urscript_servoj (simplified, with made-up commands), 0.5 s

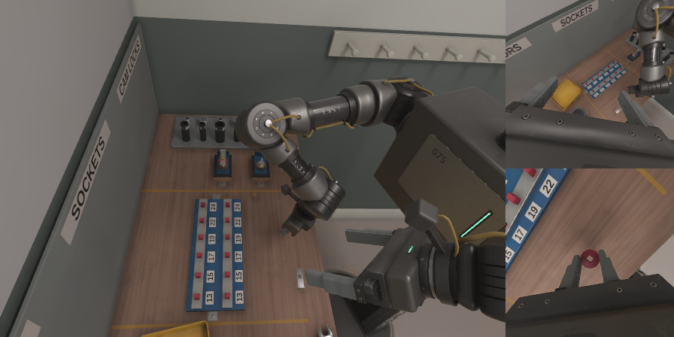R joints 93 6 -134 135 -71 -26 93, 343 -210 67, 14 -22 -96, -84 -55 0, 32. L joints 114 36 -66 128 -71 2 -59, 472 63 515, 47 -63 -62, -88 -40 -26, 110. Torso joints 914. Base. Camera 689 191 935, -29 -58 -76, -93 36 7
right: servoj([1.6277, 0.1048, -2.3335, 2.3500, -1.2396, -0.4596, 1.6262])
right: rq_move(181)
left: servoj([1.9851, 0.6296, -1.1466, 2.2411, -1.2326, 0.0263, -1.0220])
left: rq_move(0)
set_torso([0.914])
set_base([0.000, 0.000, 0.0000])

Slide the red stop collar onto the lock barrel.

right: servoj([1.7603, 0.6974, -2.3624, 2.3717, -1.2145, -0.4909, 1.0456])
right: rq_move(254)
left: servoj([1.9888, 0.6268, -1.1464, 2.2390, -1.2344, 0.0289, -1.0202])
set_base([0.000, 0.000, 0.0001])
